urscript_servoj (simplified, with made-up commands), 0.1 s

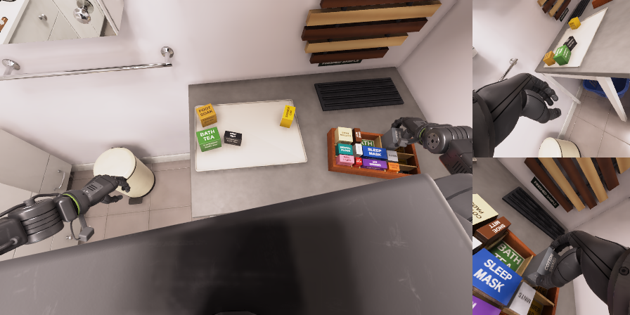R joints -36 55 23 85 49 -30 9, 346 -623 116, 4 -14 -99, 94 -34 9, 52, tips 13 7 105, 20 71 105, 5 71 105, -8 36 47, -18 35 43. L joints 4 88 -58 125 2 -12 57, 322 283 141, 8 -6 -99, -78 61 -10, 12, tips 13 -26 105, 20 -52 105, 6 -51 105, -9 -34 56, -18 -33 50. Torso joints 882. Base. Head -12 66. Camera 109 -12 729, 40 -8 -91, -20 -98 0
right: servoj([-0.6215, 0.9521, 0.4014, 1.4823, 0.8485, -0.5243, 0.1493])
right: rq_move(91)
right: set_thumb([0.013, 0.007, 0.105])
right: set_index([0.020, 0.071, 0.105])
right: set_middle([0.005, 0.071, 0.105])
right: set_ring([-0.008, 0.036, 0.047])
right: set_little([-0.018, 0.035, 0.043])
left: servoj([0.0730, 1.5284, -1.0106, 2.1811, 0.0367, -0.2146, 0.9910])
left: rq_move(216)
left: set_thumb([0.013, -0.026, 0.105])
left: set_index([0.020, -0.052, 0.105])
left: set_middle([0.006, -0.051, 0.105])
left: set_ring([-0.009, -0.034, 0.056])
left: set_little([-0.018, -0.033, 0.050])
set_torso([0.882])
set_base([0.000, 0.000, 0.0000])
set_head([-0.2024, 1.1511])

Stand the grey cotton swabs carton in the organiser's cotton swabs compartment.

right: servoj([-0.6018, 0.9933, 0.3526, 1.4214, 0.9622, -0.5001, 0.0972])
right: rq_move(138)
right: set_thumb([0.014, 0.019, 0.104])
right: set_index([0.019, 0.065, 0.105])
right: set_middle([0.005, 0.066, 0.105])
right: set_ring([-0.008, 0.035, 0.047])
left: servoj([0.0726, 1.5286, -1.0105, 2.1810, 0.0358, -0.2143, 0.9919])
left: rq_move(217)
left: set_thumb([0.013, -0.026, 0.104])
left: set_middle([0.006, -0.051, 0.104])
set_base([0.000, 0.000, -0.0001])
set_head([-0.2023, 1.1497])
